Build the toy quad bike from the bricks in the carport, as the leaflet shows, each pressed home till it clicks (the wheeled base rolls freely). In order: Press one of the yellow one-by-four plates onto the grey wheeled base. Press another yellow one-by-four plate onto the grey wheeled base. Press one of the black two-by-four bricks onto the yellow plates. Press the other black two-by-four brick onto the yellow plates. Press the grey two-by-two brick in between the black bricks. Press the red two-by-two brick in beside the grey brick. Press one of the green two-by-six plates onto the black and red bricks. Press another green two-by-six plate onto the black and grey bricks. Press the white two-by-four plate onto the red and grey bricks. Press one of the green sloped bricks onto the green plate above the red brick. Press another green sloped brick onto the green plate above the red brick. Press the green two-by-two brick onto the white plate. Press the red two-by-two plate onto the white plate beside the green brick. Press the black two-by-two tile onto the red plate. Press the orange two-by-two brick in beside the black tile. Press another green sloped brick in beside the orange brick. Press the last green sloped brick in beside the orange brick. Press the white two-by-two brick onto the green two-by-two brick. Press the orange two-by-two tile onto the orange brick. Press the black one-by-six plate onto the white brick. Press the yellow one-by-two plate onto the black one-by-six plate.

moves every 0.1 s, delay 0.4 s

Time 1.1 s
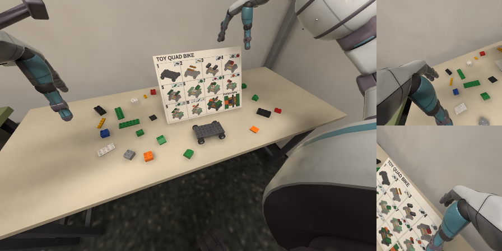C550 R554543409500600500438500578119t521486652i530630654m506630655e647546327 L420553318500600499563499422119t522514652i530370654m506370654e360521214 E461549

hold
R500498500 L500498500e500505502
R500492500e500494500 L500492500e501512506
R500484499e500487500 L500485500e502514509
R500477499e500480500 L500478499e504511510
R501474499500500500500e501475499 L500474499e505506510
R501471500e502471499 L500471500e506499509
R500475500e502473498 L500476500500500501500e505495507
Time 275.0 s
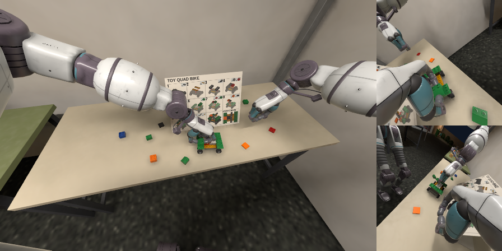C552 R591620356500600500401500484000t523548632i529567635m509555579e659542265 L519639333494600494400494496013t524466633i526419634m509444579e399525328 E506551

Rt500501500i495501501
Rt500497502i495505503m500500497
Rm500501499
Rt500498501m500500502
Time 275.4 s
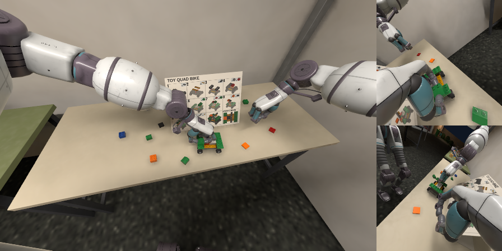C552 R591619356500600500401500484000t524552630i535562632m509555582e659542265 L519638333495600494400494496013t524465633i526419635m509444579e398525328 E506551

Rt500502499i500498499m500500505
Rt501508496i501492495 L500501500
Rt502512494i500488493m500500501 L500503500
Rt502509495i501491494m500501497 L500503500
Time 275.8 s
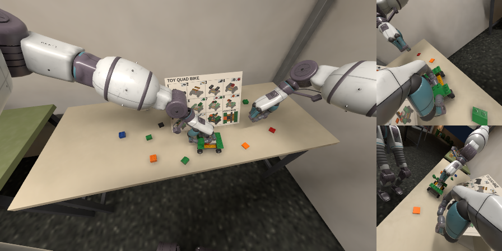C552 R591620356500600500401500484000t523549632i530567635m509555579e659542265 L519638333494600494400494496013t524465633i526419635m509444579e398525328 E506551

Rt501504498i500496498m500500496 L500503500
Rt501499500i499500500m500500497
Rt500496501i496504502m500501497
Rm500500501
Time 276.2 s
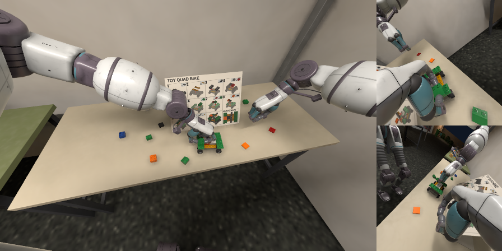C552 R591620356500600500401500484000t523551631i530564633m509555583e659542265 L519638333494600494400494496013t524466633i526419635m509444579e398525328 E506551

Rm500499503
Rt501504499i500496498m500499505 Lt502488495i502511496
Rt502509496i501491495 Lt501495498i501505499
Rt502512494i501489493m500501500 L500501500t500501500i499500500
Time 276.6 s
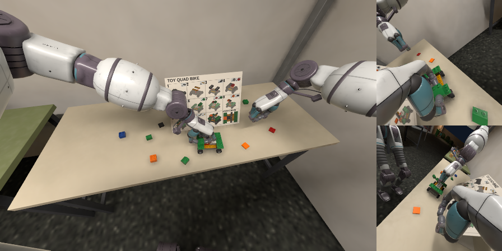C552 R591620356500600500401500484000t523549631i530566634m509556578e659542265 L519638333495600495400494496013t524466633i526419635m509444579e398526328 E506551

Rt501507496i500493496m500500496 Li500499500
Rt501502499i498499499 Lt500501500
Rt500498501i496504502m500500497 L500498500t500501500i500498500
Rt500497501 L500494500t500503500i499497500
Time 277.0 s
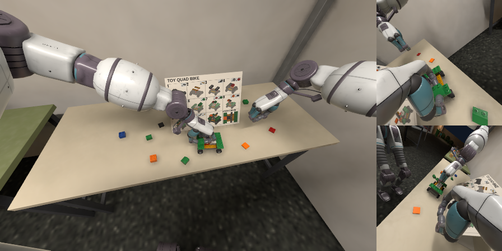C552 R591620356500600500401500484000t523551631i531564633m509555583e659542265 L519638333495600495400494496013t524466633i526420635m509444579e398526328 E506551

Rm500500502 L500491500t500506500i499493500m500501503
Rt501500500i499499500m500499505 L500490500t500504500i499495500m500501507
Rt501506498i500494497 L500490500m500500507e498493498
Rt502512495i501489494m500500502e500500500 L500490500m500500508e499492498
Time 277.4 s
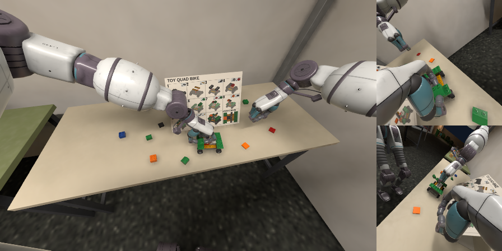C552 R591620356500600500401500484000t523550631i530566634m509555579e659542265 L519638333494600494400494496016t524467633i526418635m509444579e398525328 E506551

Ri502490494m500501497 L502491501500500498500m500500507e497496498
Rt501505497i500495497m500500496 L504496499501500497500m500501505e497502499
Rt500499500i496501501m500500496 L507494501502501495500m500500503e495503498
Rt500496501i495505502m500501497 L507497499501501494500e494507498
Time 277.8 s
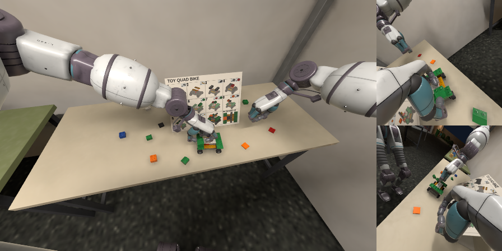C552 R591621356500600500401500484000t523550631i530565634m509554583e659543265 L519635333494600495400494496023t524472633i525412635m509445586e397525328 E506551

Rm500501501 L508496501502501492500e493506497
Rm500500504 L508501499502501492500
Rt501504499i500496498m500499505 L509499501502500492500
Rt502509496i501491495 L509499500502500492500
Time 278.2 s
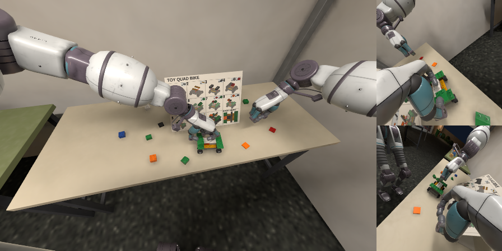C552 R591620355500600500401500484000t523550631i531565634m509555579e659543265 L521631333499600496400499497022t524472633i525412635m509445592e396523327 E506551

Rt502512494i500488493m500500499 L508499500502501493500
Rt501508496i500493496m500500496 L507499499502501494500
Rt500502499i497499499
Rt500498501i496504502m500500497 L501500500500500498500
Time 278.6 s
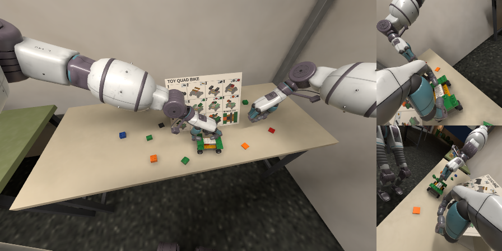C552 R591621356500600500401500484000t523550631i530566634m509555583e659543265 L525632333510599498401510497022t524472633i525412635m509445593e394528326 E506551

Rt500497501m500501499
Rm500500502
Rt501500499i500499499m500500505
Rt502507497i501493496 L501502501
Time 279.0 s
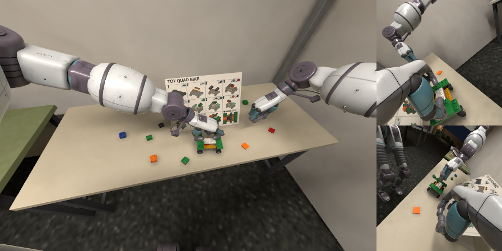C552 R591621356500600500401500484000t523551631i531565634m509555579e659543265 L528632333517599500401517499022t524472633i525412635m509445593e393531326 E506551

Rt502512494i501489493m500500501 L501504501500499500500
Ri501491495m500500497 L501506501
Rt501505498i498496498 L500507500
Rt500499500i495502501m500500497 L500507500
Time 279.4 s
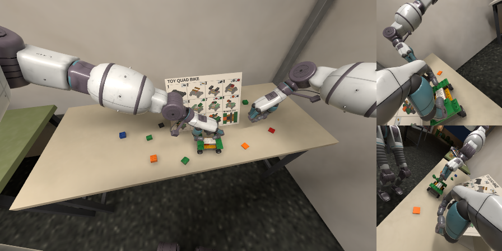C552 R591621356500600500401500484000t523549631i530566634m509555582e659543265 L528632333518598500402518499022t524472633i525412635m509445593e392531326 E506551

Rt500497501i495504502m500501497 L500509500
Rt500497501m500500501 L500511500t500502501
Rm500500503 L499512500t501504502
Rt501503499i501497498m500499505 L499514500
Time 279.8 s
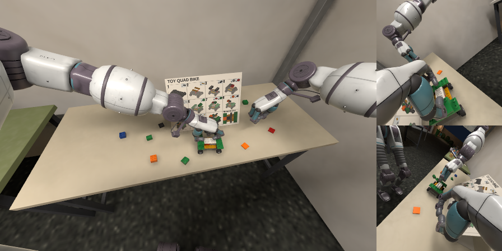C552 R591621356500600500401500484000t523551631i533564633m509555580e659543265 L528633334517598500402517498021t524470632i525412635m509445593e393533326 E506551

Rt502509496i502492495 L499515501t501507505
Rt503512494i502489494m499500500 L499515501t501509506
Rt501507496i500493496m500500496 Lt501511507
Rt500502499i496499500 L499514500t501512508
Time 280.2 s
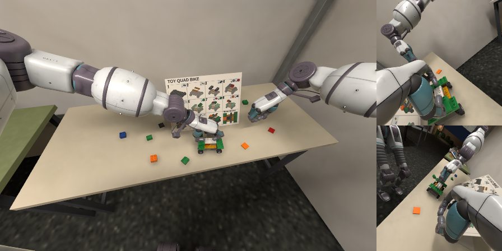C552 R591621356500600500401500484000t523548632i529567635m509555581e659543266 L529635334517599501401517498018t524467629i525412635m509445593e393534327 E506551

Rt500497501i495504502m500500497 Lt501514508
Rt500497501i497504502m500501499 L499513500t501514508
Rm500500502 L499511500t501515508
Rt501500500i500500499m500500504 L499510501t502515508
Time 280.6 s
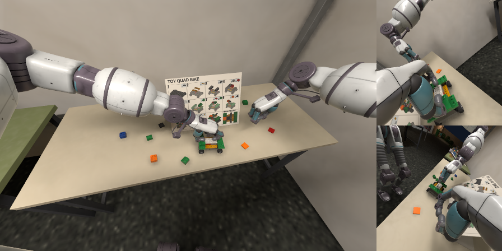C552 R591621356500600500401500484000t523552631i534563633m509555580e659543266 L529635334516599501401516498017t524466629i525412635m509445593e394534327 E506551

Rt502506497i501494496m500499505 L498508501
Rt502512495i501489494m500500502 L498507500
Ri501490495m500501498 L499507500e500502500
Rt501505498i499496498m500500496 L499506500t501506503e500500500
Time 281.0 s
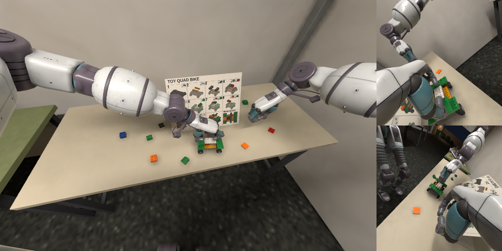C552 R591621356500600500401500484000t523549632i530567635m509555580e659543266 L529634334516599501401516498022t524471632i525412635m509445593e394534327 E506551

Rt500499500i496501501m500500496 L500504500e498503499
Rt500496501i495504502m500500497 Lt501503501
Rm500501500 Lt500501500
Rm500500503 Lt500499500
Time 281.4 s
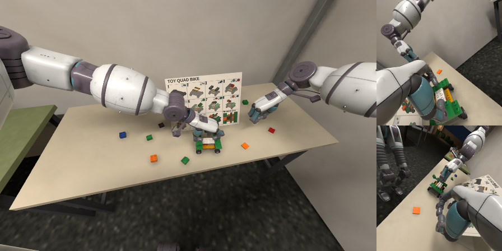C552 R591620356500600500401500484000t523552631i534563633m509555582e659543265 L529633334516599501401516498028t525477635i525412635m509445593e394532327 E506551

Rt501503498i501497498m500499505 Lt500498499
Rt502509496i502491495 Lt500497499
Rt502512494i502489493m500501500 Lt500497498
Rt501508496i500493496m500500496
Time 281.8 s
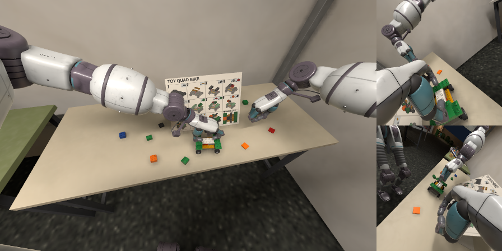C552 R591621356500600500401500484000t523548632i529567635m509556579e659543265 L528633334516599500401516498029t525478635i525412635m509445593e393532327 E506551

Rt500503499i496499500m500500496
Rt500498501i495504502m500500497
Rt500497501i497504502m500501499
R497501499500501500500t500496501m500501501 L500500500500500500500t500503501i500498500
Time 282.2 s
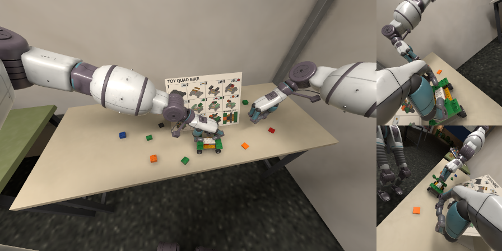C552 R591621356500600500401500484000t523552630i535562632m509555582e659543265 L528634334517599500401517498024t525473633i525412635m509445593e393532326 E506551

R488501494500504500500t500490502i499508501m500499505 L500497500
R476502488500507500500t500483503i497519501m500500507 L500493500500500501500i500498500
R465502483500509500500t501481500i497522500m500498510 L500488500t499500500
R458502479500511500500t501485500i497516500m500499509e504496493 L496485500500498501500t500499500
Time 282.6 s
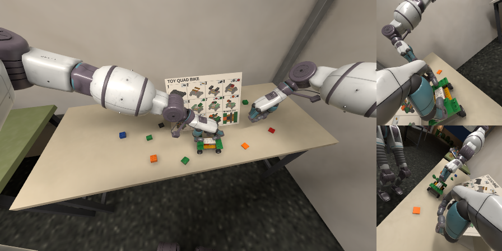C552 R591621356500600500401500485000t523549631i530567635m509555579e659543265 L528634334517598500402517498023t524473632i525412635m509445593e393533326 E506551

R454502477500513500500m500500507e504495493 L482485503499490501500
R452502476501514501500e502495496 L466487505497482501500
R450502475501514501500i499500500e501496498 L452490507496475501500
R450502475500513501500e498495504 L445494509496472502500
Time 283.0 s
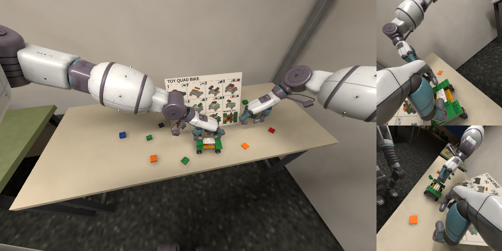C552 R580622351500600500400500495020t523531633i527587636m509554588e660543263 L528630334516599500401516498027t524475633i525410635m509445593e393531326 E506551

R450502475500513501500e496493508 L443496510496470502500
R451503475500514501500t500501500i499499500 L444497510496469502500
R451503475501514501500 L445497511496468503500e462513459
R451503475501513501500 L447498513497467503500e470506465
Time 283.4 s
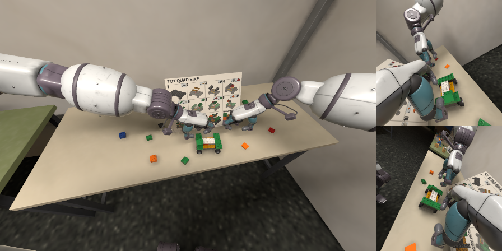C552 R561623341501600500401501515027t524526633i525591636m509554593e661541262 L514625336514599500405514470026t524474633i525410635m509445593e378534317 E506551

R451503475500513501500 L452498518497467503500
R451502476500513501500 L458498521497467503500
R451503476500514501500 L465498525497467504500
R451504476501514501500 L471497529498466504500
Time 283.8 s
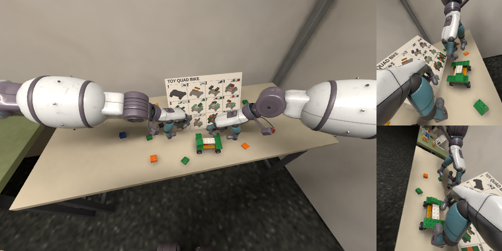C552 R541624332501600500406501534026t524526633i525590636m509554593e658538267 L491624341511599500427508432026t524474633i525410635m509445593e358541299 E506551

R452507476501513501500e471530533 L478498533498466504500e514499519
R456512478500512501500e468532533 L483498536498466503500e522498526
R467524484500509500500e473535524 L487497538498467504500e526498532
R481533490501506500500e481536512 L489498537498467504500e529500533
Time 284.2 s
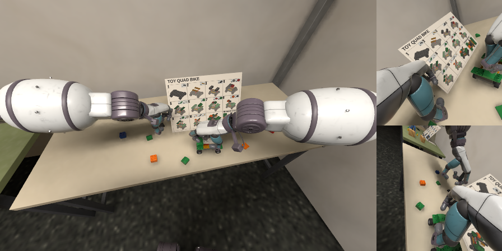C552 R521625322501600500414501551026t524526633i525590636m509554593e651541278 L474623350508600500466503406026t524474633i525410635m509445593e352543291 E506551

R493532496 L491498535499469504500e530500532
R499524499 L493499530500474504500e526501527
R500512500 L495499522500481503500e522500521
L496500514500487502500
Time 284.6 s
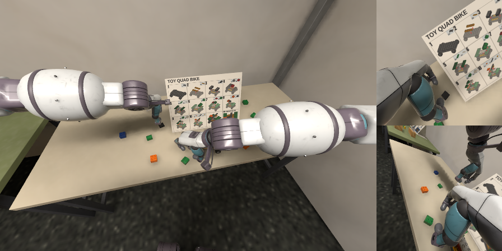C552 R505632314500600500423501564026t524526633i525590636m509554593e640554291 L466622364504600500513499401026t524474633i525410635m509445593e359543299 E506551

R500500500500500500500 L499500507
L500500502
L501500500500500501500
hold
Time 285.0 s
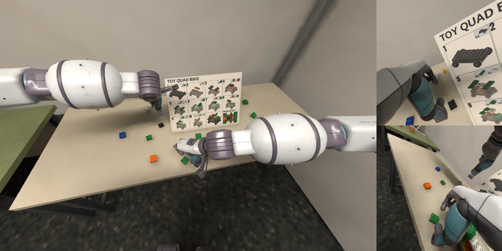C552 R503640314500600500424500565026t524526633i525590636m509554593e637562291 L463621375501600500546500411026t524474633i525410635m509445593e368543308 E506551

hold
R496508505
R492516510500501500500
R492521510
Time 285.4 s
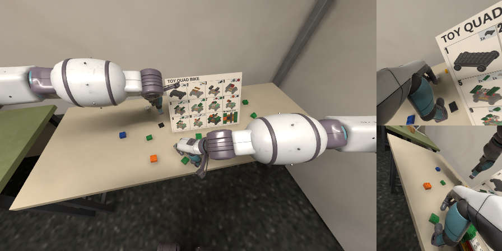C552 R503640314500600500424500565026t524526633i525590636m509554593e637562291 L463621377500600500549500413026t524474633i525410635m509445593e370543310 E506551

R495519506500501500500
R498518502
R500517500
R501516499e498508498
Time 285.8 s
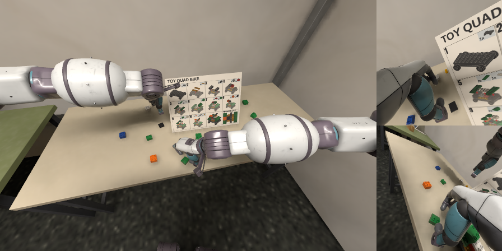C552 R501644316500600500424500565026t524526633i525590636m509554593e635564292 L463621377500600500549500413026t524474633i525410635m509445593e370543311 E506551

R500513499
R500508500
L500501500
hold
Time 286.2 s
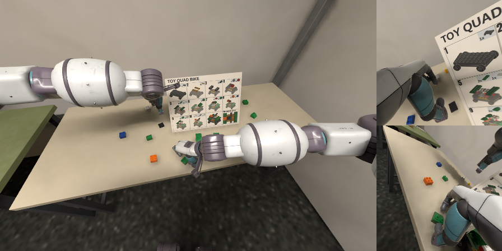C552 R501651317500600500425500566026t524526633i525590636m509554593e633570292 L463621377500600500549500413026t524474633i525410635m509445593e370543311 E506551

Ri500501501
Rt501502500i500499501
R501502500t500505500i500496501
R502501500t500505500
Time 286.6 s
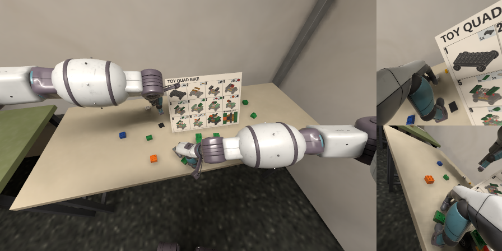C552 R501653317500600500425499566025t524526633i525589635m509554593e633571292 L463621377500600500549500413026t524474633i525410635m509445593e370543311 E506551

Rt500504500i500495501
Ri500495500
Ri500495500
Rt500502500i500495500
Rt500503500i500496501
Rt500501499i500498500m500500499
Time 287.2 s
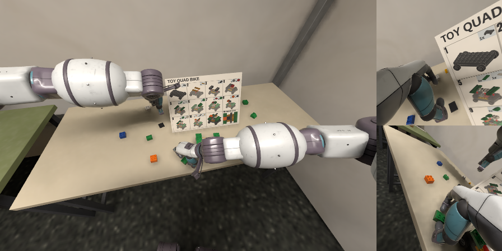C552 R501653317500600500425499566019t524531633i525586635m509554593e633571292 L463621377500600500549500413026t524474633i525410635m509445593e370544311 E506551

Rt501506497i501494497m500500496
Rt501511495i502489495
Rt501512496i502489495m500500496
R500500501t501513496i502487495m500500496
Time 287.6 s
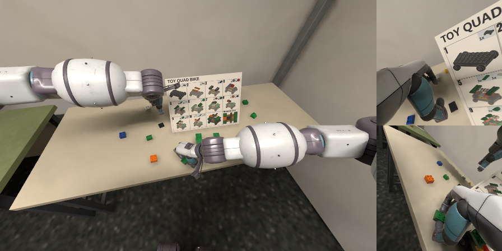C552 R501653317500600500425500566015t524533634i526581635m509554593e633571292 L463621377500600500549500413026t524474633i525410635m509445593e370544311 E506551

R500497501m500500496
R500494501m500500496
R500491500m500500496
R500491500
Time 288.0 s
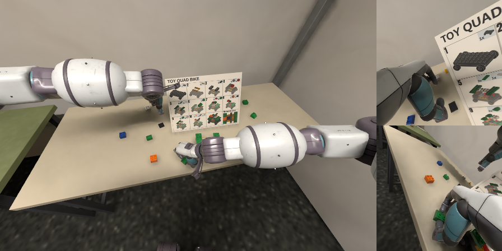C552 R501653317500600500425500566013t524534633i526581635m509555589e633571292 L463621377500600500549500413026t524474633i525410635m509445593e370544311 E506551

R500491500m500500496
R500490500
R500486500
R500480500i502486493m500501498e501485504
